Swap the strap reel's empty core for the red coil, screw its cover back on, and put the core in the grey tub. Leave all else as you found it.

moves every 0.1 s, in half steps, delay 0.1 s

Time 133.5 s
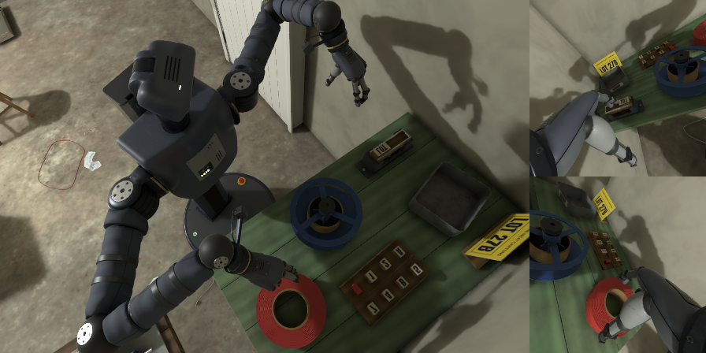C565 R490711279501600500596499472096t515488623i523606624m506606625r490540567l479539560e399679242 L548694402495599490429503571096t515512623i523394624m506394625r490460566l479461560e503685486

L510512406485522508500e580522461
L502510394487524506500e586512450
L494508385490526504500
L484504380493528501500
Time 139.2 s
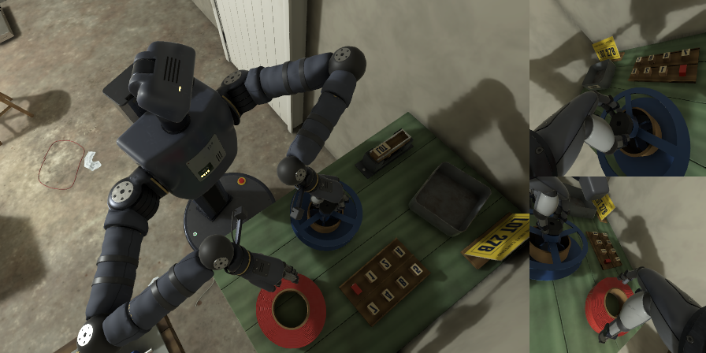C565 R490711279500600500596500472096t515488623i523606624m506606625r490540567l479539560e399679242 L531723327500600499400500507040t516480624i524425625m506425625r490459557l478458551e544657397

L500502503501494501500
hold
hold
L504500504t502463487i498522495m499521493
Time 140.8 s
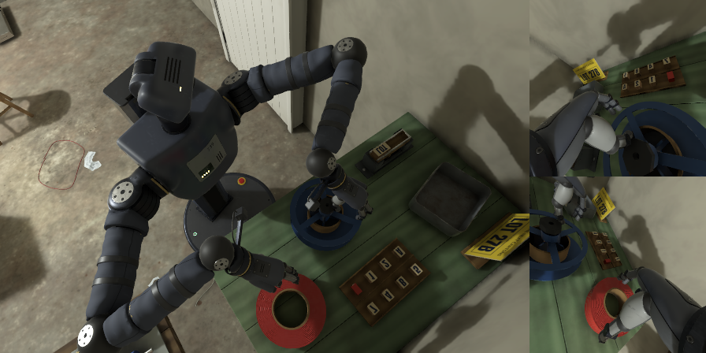C565 R490711279500600500596500473096t515488623i523606624m506606625r490540567l479539560e399679242 L544722325499600500413499549045t516476623i524417625m506416625r490459562l478460557e547662416

L437500492499542499500t495513501r500500502
R498500494 L447500464501540499500t499509500r500500502l500500501
L463498447500538500500t503505500e500496467
L491498441499538501500t507500501e500500470
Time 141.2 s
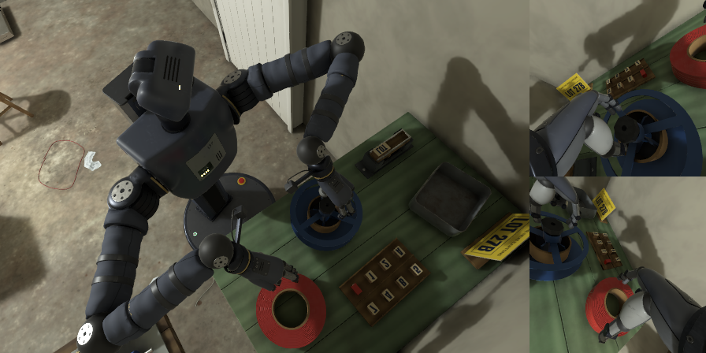C565 R490711279501600500596499473096t515488623i523606624m506606625r490540567l479539560e399679242 L532722323500600501432499573065t505496623i524417625m506416625r490459565l478461559e547663414

L517498447497536500500t508494501r500501501
L539498465499536499500t504488501
L553500490499538499500t498484500
L548500521499538499500t492484500
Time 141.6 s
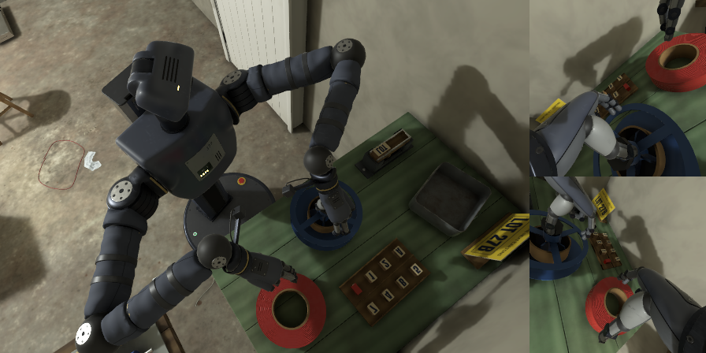C565 R489711279501600500596499472096t515488623i523606624m506606625r490540567l479539560e399679242 L533722313499600501455499589067t529499624i524417625m506416625r490460566l478461559e548666413

R508500506 L534502547499538499500t483490500
L502504560500540500500t481505501
L467506556500540500500t484517502
L437504529501540501500t492523502e499506523
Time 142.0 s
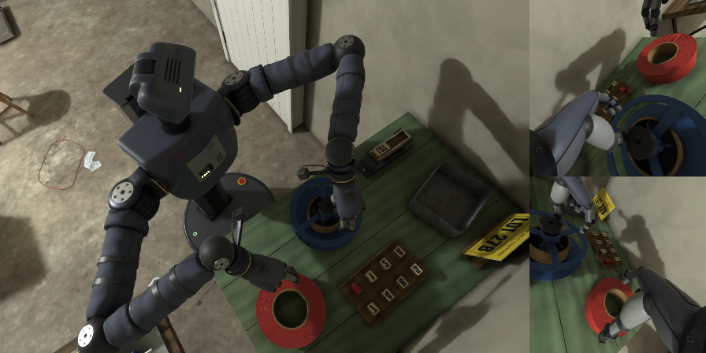C565 R491711279500600500596500472096t515488623i523606624m506606625r490540567l479539560e400679242 L538721321500600500480500598040t510471622i524417625m506416625r490460566l478461559e548671426

R493498498 L427500496500540500500t500519501e502498487
L442498468500540500500t505511501e505498461
R498502494 L465500451500538500500t509503501
R500502497 L496500447499538501500t508496501
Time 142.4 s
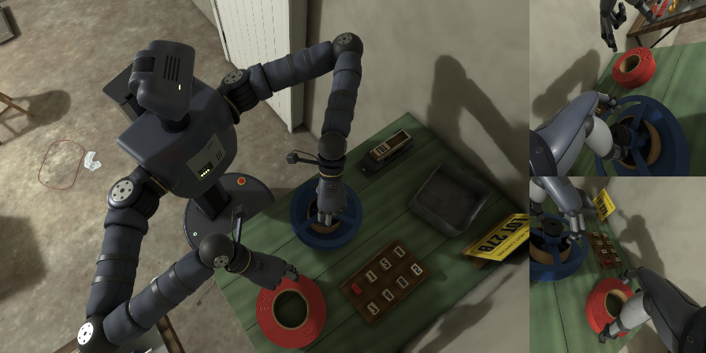C565 R490711279501600500596499473096t515488623i523606624m506606625r490540567l479539560e399679242 L525721320500600501510499600071t510502624i524417625m506416625r490460566l478461559e549670419

L521500454499538501500t502490501
L542502478499538499500t493488500
L555502505499540499500t485487501
L551502533497540500500t474491501
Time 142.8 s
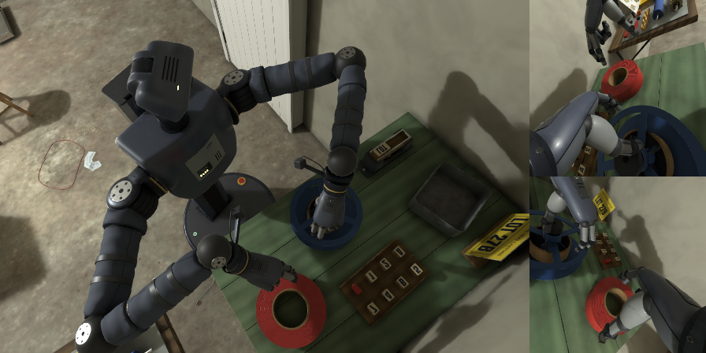C565 R488711279501600500596499472096t515488623i523606624m506606625r490540567l479539560e399679242 L526721314499600501536499593057t539489623i524417625m506416625r490460566l478461559e550675413

R511502503 L539504553497538500500t469506502
L526506568499526499500t475523502
R505498509499498501500 L513506572t484537504e494502553
R501496510 L498508555t494540503e495500537
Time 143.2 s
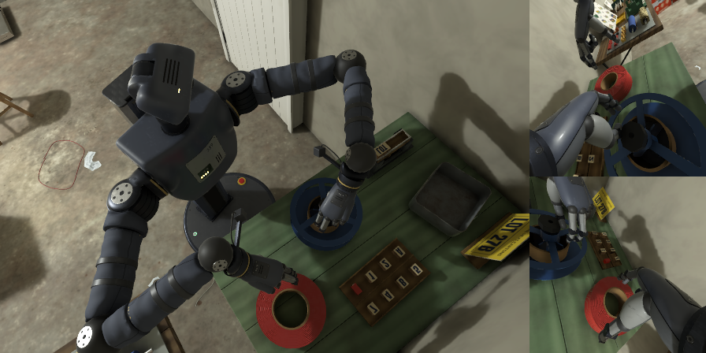C565 R490712278500600500596500472096t515488623i523606624m506606625r490540567l479539560e400679242 L532720322500600499555501584036t501468619i524417625m506416625r490460566l478461559e550678423

R498498504500500500500 Lt502528500
R498502494 Lt511504502
R498502491 L500500492t514492503
R497500497
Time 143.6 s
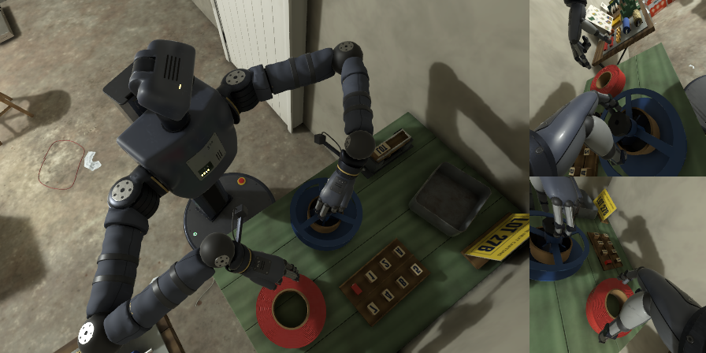C565 R490711279500600500596500473096t515488623i523606624m506606625r490540567l479539560e399679242 L531722327500600500555500583069t507500623i524417625m506416625r490460566l478461559e550679425

Lt505493501
R500498503 Lt502497500
R501500501 L501500501
L501500499500510500500t500495500i500508500m500508500
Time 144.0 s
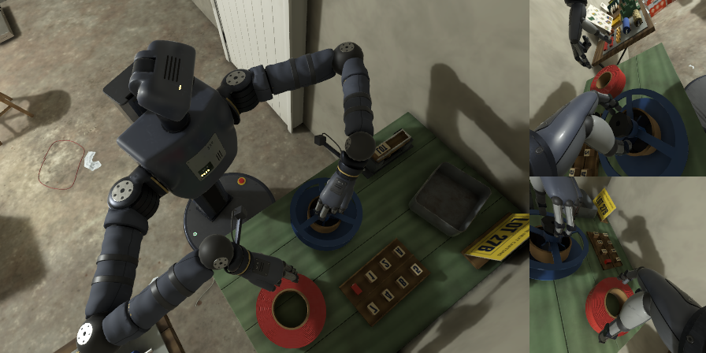C565 R490711279500600500596500473096t515488623i523606624m506606625r490540567l479539560e399679242 L531721327500600500555500583059t515490625i524417625m506416625r490460566l478461559e550679424

L500502500500528500500t500489500i500512500m500512500
L499502501501530501500t500489500i500512500m500512500
Lt500489500i499500500m500499500
Lt500500499i499502499m500502499
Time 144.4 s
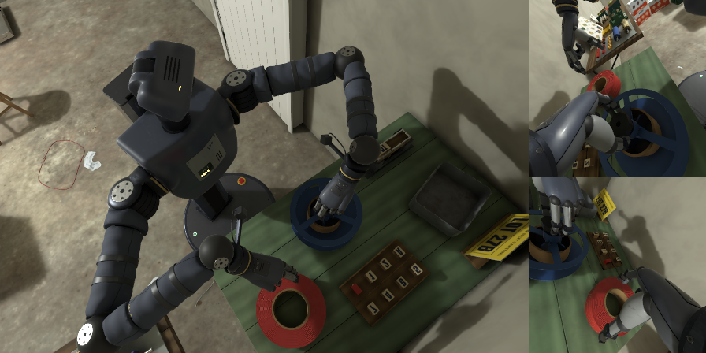C565 R490711279500600500596500473096t515488623i523606624m506606625r490540567l479539560e399679242 L531721327500600500568500573043t515482625i524425626m506424626r490460566l478461559e551680421

Lt501490498i499507499m500507498r500500499l501500499
L501502501t502480495i499514497m500514496r500500497l501500497
Lt502474493i499518497m500518495
L501502501501478499500t502474493r500500497
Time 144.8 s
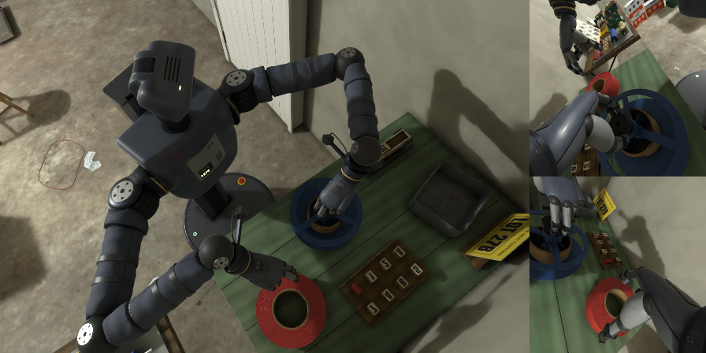C565 R490711279500600500596500473096t515488623i523606624m506606625r490540567l479539560e399679242 L531722327499600500568500573041t515480624i524425625m506423625r490460564l479461557e551681421

L503502503501440499500t502473492r500500497l501499498
L503502503499416499500l501499498e486464550
L503502503499414499500i498516496r500500497l500499498
L503502503500416500500e487460525
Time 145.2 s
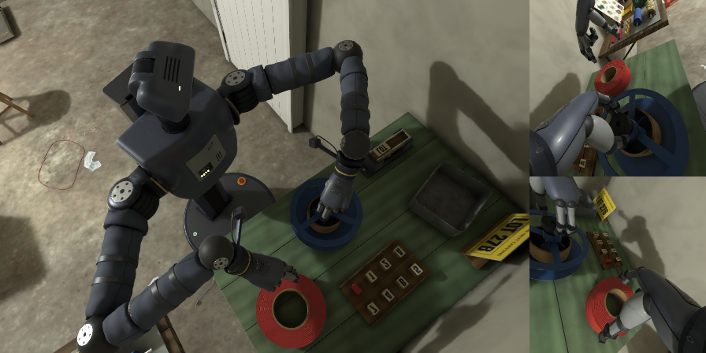C565 R490711279500600500596500473096t515488623i523606624m506606625r490540567l479539560e399679242 L531722327500600500529500596041t515480624i525425626m507423626r490460561l479460555e548675429

L503502503500418500500t503474493i498517496m499517495r500499497l500500498
L503502503500418500500
L501502504500414500500l500499498e492452470
L502502506503408500500
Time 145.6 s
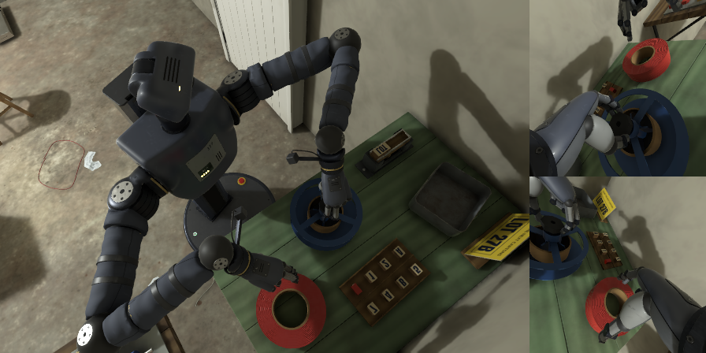C565 R490711279500600500596500473096t515488623i523606624m506606625r490540567l479539560e399679242 L531722327499600500469500595041t516480624i525425625m507424626r490459558l479460553e547666427

L501502504503404500500r499499499
L501502504501400499500e491454412
L502502506500398500500
L502502506501396499500t500473492m499516495r500499499l500500499e479464398
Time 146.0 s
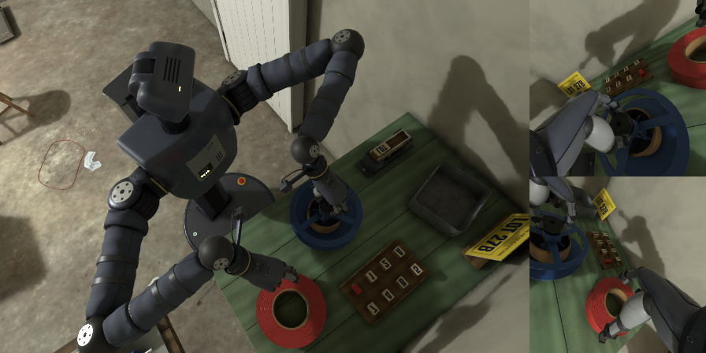C565 R490711279500600500596500473096t515488623i523606624m506606625r490540567l479539560e399679242 L531721327499600500414500551041t517480624i525425625m507424625r490458557l478459552e545657409

L501504504501398499500
L501504504503398500500e471478408
L500502506503398500500e460462415
L500502506503398500500t498472492i498515497m500514496r500499500e451456423
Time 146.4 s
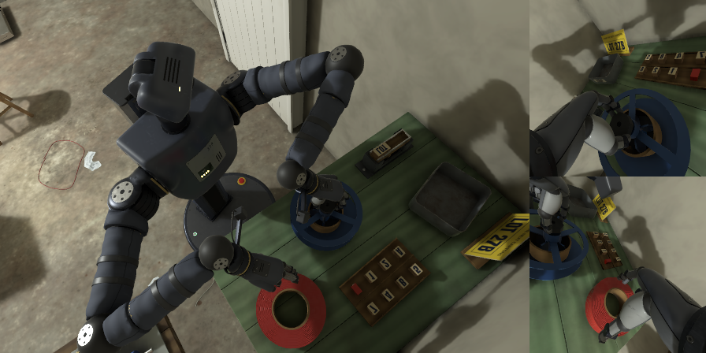C565 R490711279500600500596500473096t515488623i523606624m506606625r490540567l479539560e399679242 L531722327499600499403499477041t518481624i525426625m506426625r490458556l478459551e538650389

L500502506501412499500e454464442
L498500504501446499500e468476467
L500498506500476500500
L500494506
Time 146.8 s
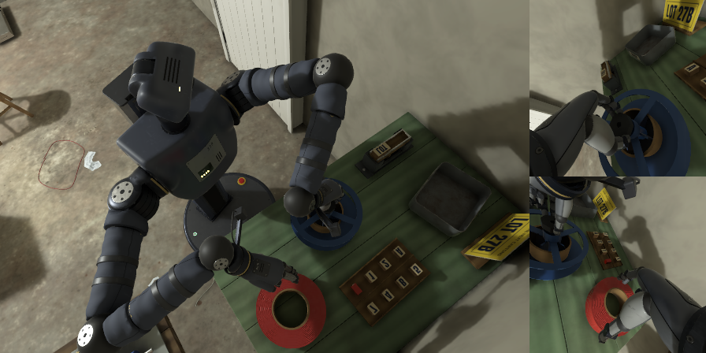C565 R490711279500600500596500473096t515488623i523606624m506606625r490540567l479539560e399679242 L531721327500600500427500431041t516482624i524427625m507425625r490457556l478459551e531645381

hold
L498496504
hold
hold
